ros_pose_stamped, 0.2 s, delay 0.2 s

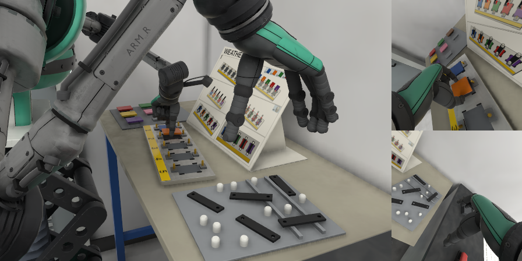R 321 -434 265, 0 0 -100, 100 0 0, 96, tips 15 -12 123, 21 106 124, 4 106 125, -13 107 122, -28 104 102. L 403 177 40, -4 1 -100, -15 -99 0, 25, tips 14 -19 124, 15 -72 125, 6 -45 62, -10 -43 56, -22 -42 51. Base. Camera 65 -768 413, 39 85 -35, 91 -41 0
right_pose: {position: {x: 0.3208, y: -0.4336, z: 0.2651}, orientation: {x: -0.707, y: -0.707, z: 0.000, w: 0.000}}
right_gripper: {position: 0.0960}
right_thumb: {thumb_x: 0.0149, thumb_y: -0.0120, thumb_z: 0.1231}
right_index: {index_x: 0.0211, index_y: 0.1056, index_z: 0.1242}
right_middle: {middle_x: 0.0039, middle_y: 0.1063, middle_z: 0.1253}
right_ring: {ring_x: -0.0125, ring_y: 0.1067, ring_z: 0.1216}
right_little: {little_x: -0.0282, little_y: 0.1044, little_z: 0.1022}
left_pose: {position: {x: 0.4033, y: 0.1766, z: 0.0397}, orientation: {x: -0.997, y: 0.076, z: 0.020, w: 0.002}}
left_gripper: {position: 0.0252}
left_thumb: {thumb_x: 0.0143, thumb_y: -0.0185, thumb_z: 0.1244}
left_index: {index_x: 0.0148, index_y: -0.0721, index_z: 0.1255}
left_middle: {middle_x: 0.0064, middle_y: -0.0453, middle_z: 0.0624}
left_ring: {ring_x: -0.0100, ring_y: -0.0434, ring_z: 0.0557}
left_little: {little_x: -0.0220, little_y: -0.0421, little_z: 0.0509}
base: {forward: 0.0000, left: 0.0000, turn_left: 0.000}

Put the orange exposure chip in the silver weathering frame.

left_pose: {position: {x: 0.4047, y: 0.1759, z: 0.0301}, orientation: {x: -0.997, y: 0.077, z: 0.020, w: 0.002}}
left_gripper: {position: 0.0097}
left_thumb: {thumb_x: 0.0151, thumb_y: -0.0334, thumb_z: 0.1216}
left_index: {index_x: 0.0172, index_y: -0.0573, index_z: 0.1224}
left_middle: {middle_x: 0.0064, middle_y: -0.0453, middle_z: 0.0623}
left_ring: {ring_x: -0.0102, ring_y: -0.0436, ring_z: 0.0555}
left_little: {little_x: -0.0214, little_y: -0.0417, little_z: 0.0509}
base: {forward: -0.0001, left: 0.0000, turn_left: 0.000}
